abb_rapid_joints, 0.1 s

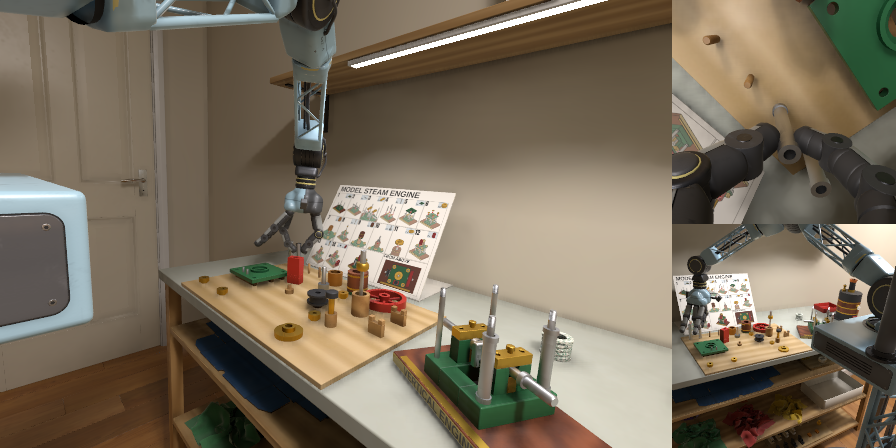R joints -9 60 31 75 -30 54 -90, 774 376 881, -4 4 -100, -71 71 6, 9, tips 0 -15 175, 30 119 162, 0 17 177, -30 115 165. Torso joints 546. Camera 132 -349 1096, 73 66 -15, 68 -74 5
MoveAbsJ [-8.8,60.3,31.4,75.3,-29.8,53.8,-90.1], vmax, fine, tool0;
g_MoveTo 8.6;
Set_thumb [0.0,-15.0,175.0];
Set_index [30.3,118.6,162.4];
Set_middle [0.0,16.9,177.2];
Set_ring [-30.3,115.3,164.9];
Set_torso [546.1];

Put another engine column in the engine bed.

MoveAbsJ [-8.6,59.6,31.7,75.4,-29.5,54.4,-90.2], vmax, fine, tool0;
g_MoveTo 0.0;
Set_thumb [0.0,14.2,159.0];
Set_index [30.3,110.8,168.7];
Set_middle [0.0,-27.8,149.6];
Set_ring [-30.3,110.8,167.9];
